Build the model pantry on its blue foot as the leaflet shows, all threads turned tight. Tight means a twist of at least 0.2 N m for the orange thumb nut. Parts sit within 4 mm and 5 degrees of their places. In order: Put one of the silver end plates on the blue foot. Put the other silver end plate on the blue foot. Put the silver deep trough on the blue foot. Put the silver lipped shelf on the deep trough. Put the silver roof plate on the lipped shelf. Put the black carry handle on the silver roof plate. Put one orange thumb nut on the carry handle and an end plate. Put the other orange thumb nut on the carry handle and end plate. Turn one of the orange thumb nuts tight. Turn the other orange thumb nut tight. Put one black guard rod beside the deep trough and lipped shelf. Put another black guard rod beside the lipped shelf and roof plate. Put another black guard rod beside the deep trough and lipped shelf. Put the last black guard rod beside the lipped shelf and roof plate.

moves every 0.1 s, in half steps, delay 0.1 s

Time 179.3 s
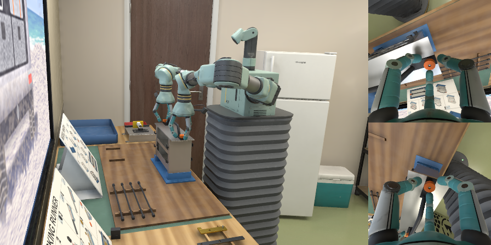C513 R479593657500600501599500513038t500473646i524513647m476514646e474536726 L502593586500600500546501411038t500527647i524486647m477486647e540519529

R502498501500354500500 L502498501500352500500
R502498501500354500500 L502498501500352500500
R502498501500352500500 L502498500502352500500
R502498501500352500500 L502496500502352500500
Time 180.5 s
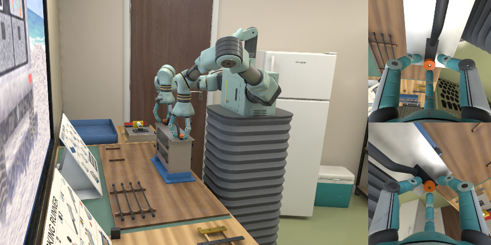C513 R479593657500600500441500581038t500473646i524513647m476514646e474555723 L502593587500600500556500583038t500527647i523486647m477486647e541501537

hold
L502496501
Rt500504500i496498500m504498500 Lt500494500i495503500m505503500
R502496500
Rt500504500i496498500m504498500 Lt500494500i495503500
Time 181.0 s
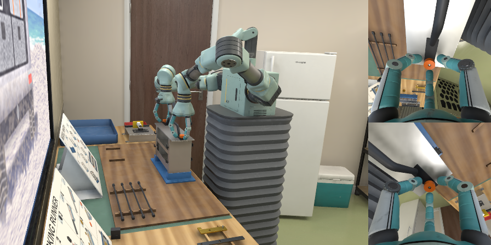C513 R480593657500600500441500581035t500475646i522512647m478513646e474555723 L502593587500600500556500583034t500524647i522487647m478487647e541501537

Rt500504500i495498500m504498500 Lt500494500i495503500m505503500
Rt500504500i496498500m504498500 Lt500494500i495503500m505503500
Rt500504500i496498500m504498500 Lt500494500i495503500m505503500
Rt500504500i496497500m504497500 Lt500499499i495503499m501501499
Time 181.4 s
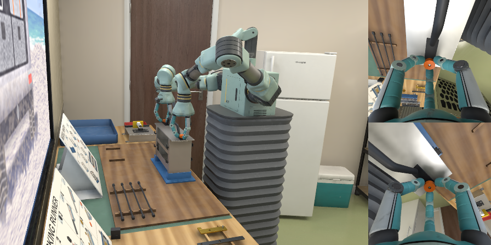C513 R479593656500600500441500581025t500480646i517510647m482511647e474555722 L502593587500600500556500583022t500518647i516490647m483490647e541501537

Rt500504500i496497500m504497500 Lt500496497i495503497m505503497
Rt500501500i498499499m501499499 Lt500493496i491506495m509505495
Rt500503498i495497497m505497497 Lt500492497i492505495
Rt500506497i491495495m510495495
Rt500508496i489494494m511493494
Rm511494495 Lm508505496
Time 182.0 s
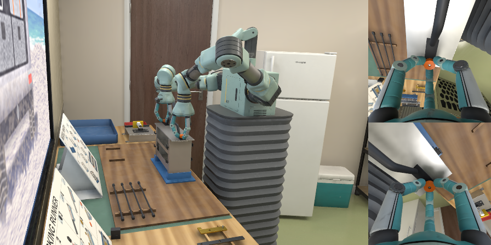C513 R479593657500600500441500581019t500482646i515509646m485509646e474555722 L502593587500600500556500583020t500517647i515491647m484490646e541501537

Rm510494495
R502498500500524500500 L502498501500524500500
R502498500500566500500 L502498501500568500500
R502496500500608500500 L502498501500608500500
R502496500500634500500 L502498500500634500500
